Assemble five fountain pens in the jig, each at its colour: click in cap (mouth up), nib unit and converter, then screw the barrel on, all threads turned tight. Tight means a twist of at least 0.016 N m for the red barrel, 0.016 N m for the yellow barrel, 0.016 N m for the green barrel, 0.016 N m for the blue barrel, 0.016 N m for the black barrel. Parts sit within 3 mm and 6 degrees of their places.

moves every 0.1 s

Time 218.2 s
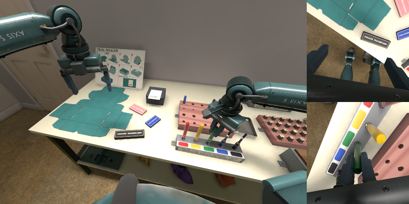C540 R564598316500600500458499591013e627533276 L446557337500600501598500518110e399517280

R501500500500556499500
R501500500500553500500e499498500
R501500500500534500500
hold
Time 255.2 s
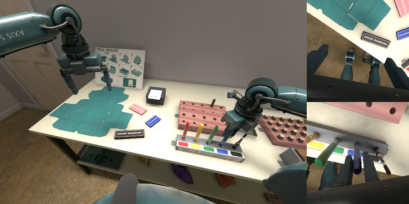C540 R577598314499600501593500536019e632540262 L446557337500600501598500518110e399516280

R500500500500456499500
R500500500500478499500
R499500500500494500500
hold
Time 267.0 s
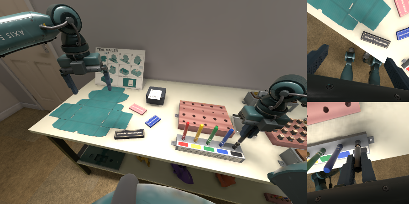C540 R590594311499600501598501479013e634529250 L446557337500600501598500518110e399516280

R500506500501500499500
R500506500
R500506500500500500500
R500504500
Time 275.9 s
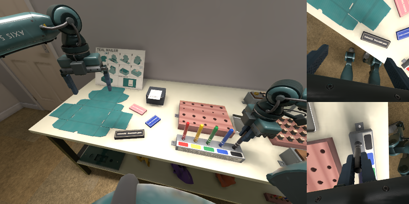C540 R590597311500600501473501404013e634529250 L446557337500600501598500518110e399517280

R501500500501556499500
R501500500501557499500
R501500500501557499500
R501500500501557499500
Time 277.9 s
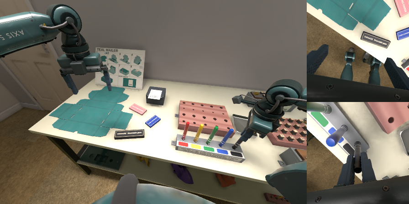C540 R590597311500600500562500579013e634528251 L446557337500600501598500518110e399516280

hold
R501500500500500500510
R501500500500500500507
hold
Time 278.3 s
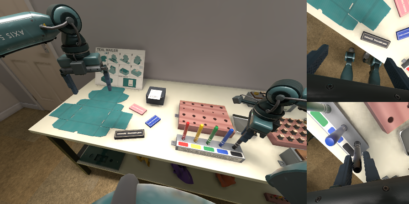C540 R590597311500600501562500579022e634528250 L446557337500600501598500518110e399516280

hold
R499500500500488499500
R499500500500468499500
R500501500499453500500
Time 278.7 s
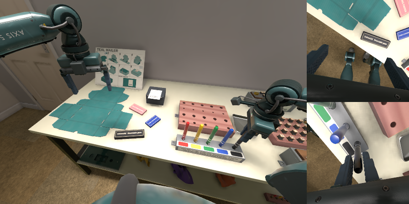C540 R590597311500600501544499590020e634529251 L446557337500600501598500518110e399516280

R501500500499448500500
R500500500500447500500
R500500500500447499500e500502500
R500500500499447499500
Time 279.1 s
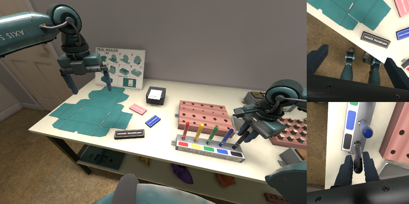C540 R590597311501600501469500595020e634529251 L446557337500600501598500518110e399516280

R500500500499447500500
R500500500499447500500
R500500500500447499500
R500500500500447499500
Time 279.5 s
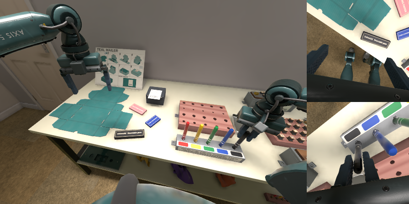C540 R590597311501600501411501545020e634529251 L446557337500600501598500518110e399516280

R501500500499447500500
R500500500499447500500
R500500500499447500500e501504499
R500500500500447500500
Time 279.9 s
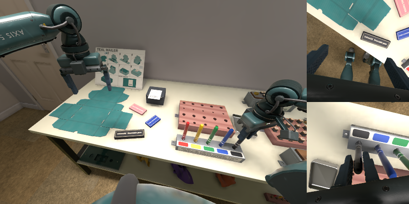C540 R590597311501600501405501469020e634529251 L446557337500600501598500518110e399516280

R500500501500447500500
R500500500499447499500
R500500500499447499500
R500500500499447499500
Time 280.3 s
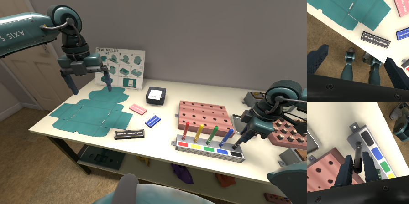C540 R590598311501600501454502411020e634529251 L446557337500600501598500518110e399517280

R500500500499447500500
R500500500499447500500
R500500500500447500500
R500500500500447500500
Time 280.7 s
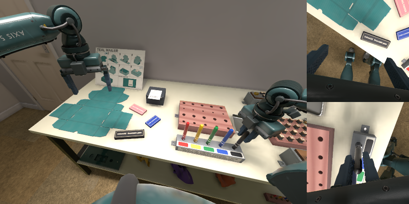C540 R590598311500600502530502405020e634529250 L446557337500600501598500518110e399517280

R500500500499447499500
R500500500499447499500
R500500500499447500500
R500500500499447500500
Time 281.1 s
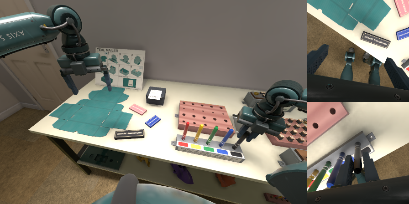C540 R590598311500600501588501453020e634528250 L446557337500600501598500518110e399517280

R500500500499447499500
R500500500500447499500e500504500
R500500500500447500500
R500500500499458500500
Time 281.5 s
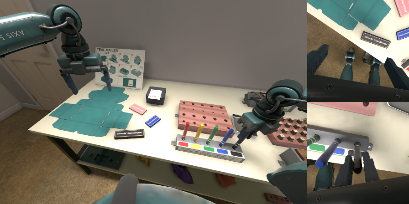C540 R590597311500600501596500529020e634529250 L446557337500600501598500518110e399516280

R500500500499479500500
hold
hold
R500500499500501500480
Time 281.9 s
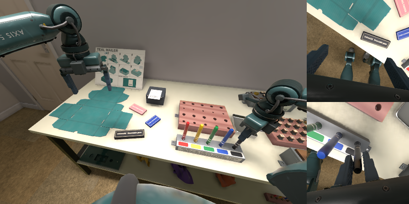C540 R590597311500600501589500546020e634529251 L446557337500600501598500518110e399516280

hold
R500500500
hold
R500500500501512500500
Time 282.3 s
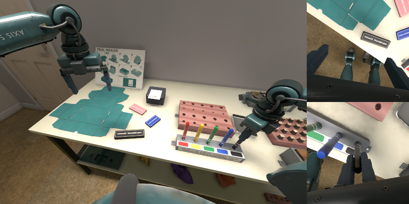C540 R590597311499600500589500546014e634529250 L446557337500600501598500518110e399516280

R500500500501534500500
R500500501501551500500
R500500501501556500500
R501500501501557500500
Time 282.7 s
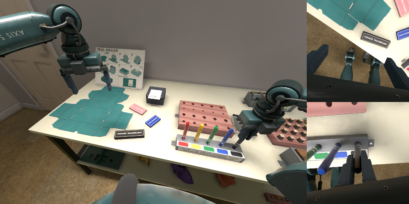C540 R590597311500600501599500484013e634529250 L446557337500600501598500518110e399516280

R501500501501557500500
R501500501501557500500
R501500501502557500500
R501500501502557500500
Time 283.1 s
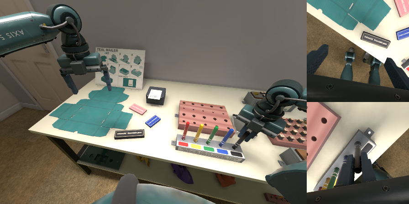C540 R590597311499600501554501416013e634528250 L446557337500600501598500518110e399516280

R501500501501556499500
R501500501501556499500e501503500
R501500500501557500500
R501500500502557500500
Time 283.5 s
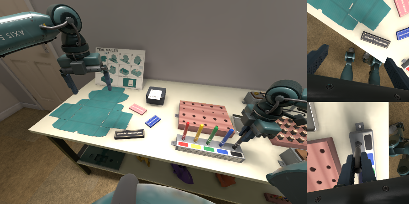C540 R590597311500600501474501403013e634529250 L446557337500600501598500518110e399516280

R501500500501557499500
R501500500501557499500
R501500500501557499500
R501500500501557500500
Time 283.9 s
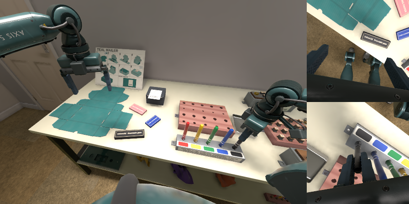C540 R590597311500600501411501454013e634529251 L446557337500600501598500518110e399517280

R501500500501557500500
R501500500501556499500
R501500500500556499500e501505501
R501500500500557500500
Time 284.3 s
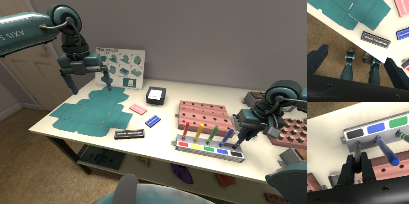C540 R590598311500600501406500535013e634529251 L446557337500600501598500518110e399517280

R501500500501557500500
R501500500501557499500
R501500500501557499500
R501500500500557500500
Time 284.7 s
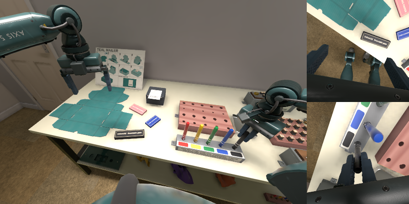C540 R590598311500600501464499593013e634529251 L446557337500600501598500518110e399517280

R501500500501556500500
R500500500501556499500
R500500500500557499500
R501500500500545500500
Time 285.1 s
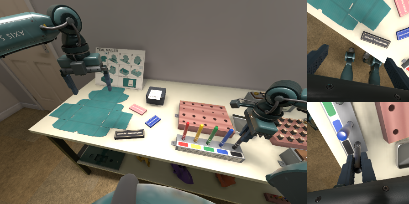C540 R590598311500600500544500590013e634529251 L446557337500600501598500518110e399517280

R501500500501522500500
hold
R500500500500500499500
hold
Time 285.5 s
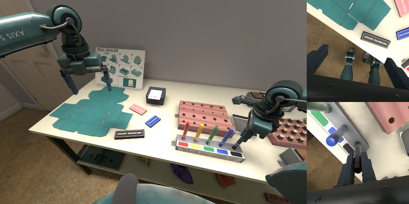C540 R590598311500600501561500579013e634528251 L446557337500600501598500518110e399517280

hold
R501500500500500500510
R501500500500500500506
hold
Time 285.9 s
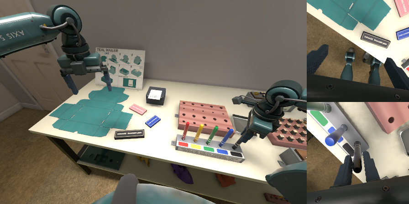C540 R590598311500600501561500579019e634528251 L446557337500600501598500518110e399517280

hold
R499500500500488499500
R499500500500467499500
R500500500499452500500
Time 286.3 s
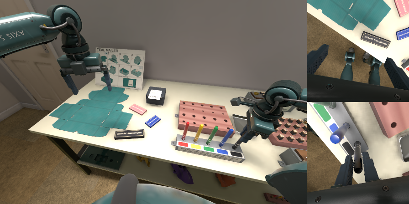C540 R590598311501600501542499591019e634529251 L446557337500600501598500518110e399517280

R501500500499447500500e500503500
R500500500499446500500
R500500500500445500500
R500500500500446499500
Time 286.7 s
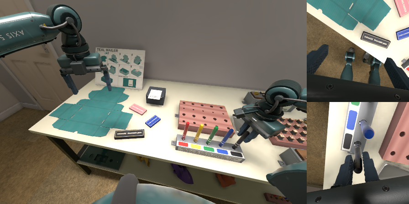C540 R590598311500600500465500594019e634529251 L446557337500600501598500518110e399516280

R500500500500446499500
R500500500499446500500
R500500500499446500500
R500500500499446499500
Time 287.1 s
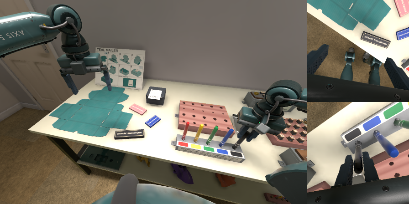C540 R590598311501600501409500541019e634529251 L446557337500600501598500518110e399516280

R500500500500445499500
R500500500499445500500
R500500500499446500500
R500500500500458500500e500503499
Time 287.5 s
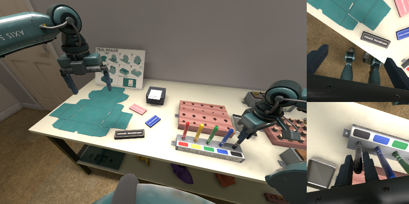C540 R590598311501600501407501463019e634528251 L446557337500600501598500518110e399516280

R500500500500479500500
hold
hold
R500500500500500500480
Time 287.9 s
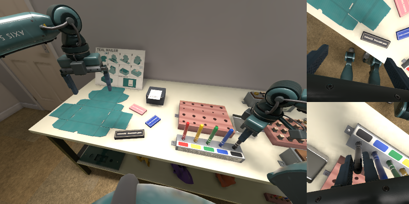C540 R590598311501600501416501446019e634529250 L446557337500600501598500518110e399517280

hold
hold
hold
R501500501500513499500
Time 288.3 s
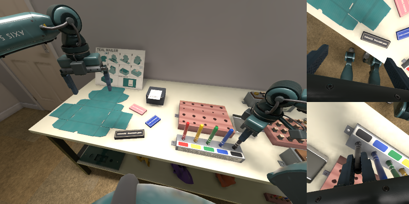C540 R590598311500600501416501446013e634529250 L446557337500600501598500518110e399517280

R501500501501534500500
R501500500501548500500
R501500500501553499500
R501500501501554499500
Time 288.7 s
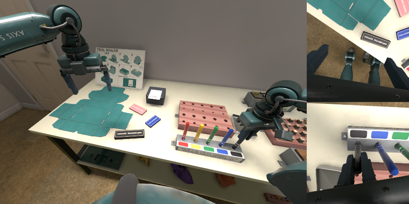C540 R590598311500600501400500504013e634529251 L446557337500600501598500518110e399517280

R501500501501554499500
R501500500501554500500
R501500500501554500500
R501500500501554499500
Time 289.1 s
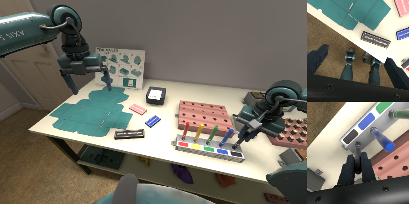C540 R590598311500600500433499574013e634529251 L446557337500600501598500518110e399517280

R501500500501554499500
R501500500501554499500
R501500500501554500500
R501500500500554500500
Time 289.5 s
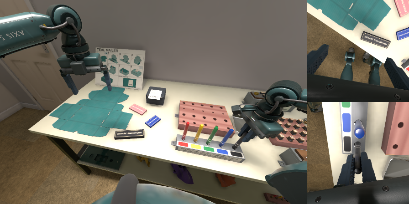C540 R590598311500600501506499600014e634528251 L446557337500600501598500518110e399517280

R500500500500555500500e501505500
R500500500500544500500
R500500500501522500500
hold
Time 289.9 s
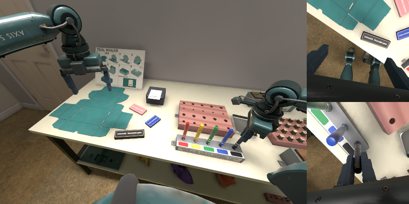C540 R590598311500600500560500580014e634530251 L446557337500600501598500518110e399517280

hold
R500500501500501500500
hold
hold
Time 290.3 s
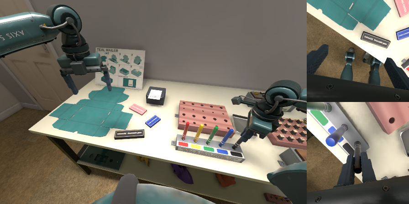C540 R590598311500600500560500580013e634530251 L446557337500600501598500518110e399517280

R500500500501501500515
hold
hold
hold
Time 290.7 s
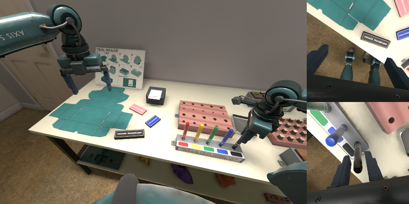C540 R590598311500600501561499580028e634529251 L446557337500600501598500518110e399517280

R500495500
R500486500
R500477500
R499471500
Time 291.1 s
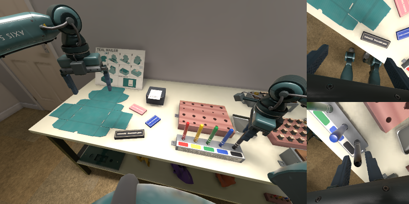C540 R590592311500600501561499579028e634529250 L446557337500600501598500518110e399517280

R498469495500500500522
R497469488
R495474479
R494480473
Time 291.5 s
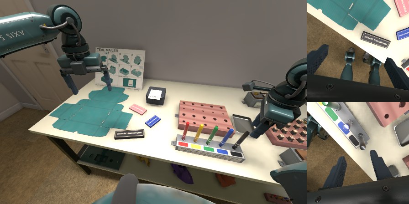C540 R589580306501600501561499579050e634526245 L446557337500600501598500518110e399517280

R494486474
R496492482
R498497490499500501500
R499500496
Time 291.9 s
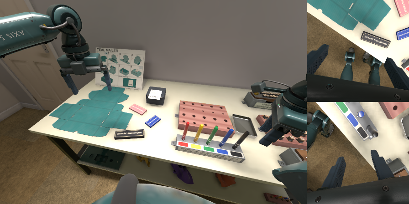C540 R587576298500600501561499579050e633522237 L446557337500600501598500518110e399517280

hold
R500500500
hold
hold
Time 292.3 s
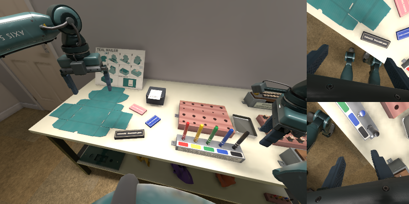C540 R587576297500600501561500579050e633522237 L446557337500600501598500518110e399517280

hold
hold
hold
hold
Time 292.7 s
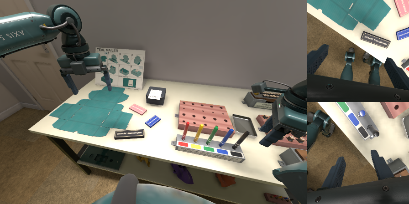C540 R587576297500600501561500579050e633522237 L446557337500600501598500518110e399517280

done
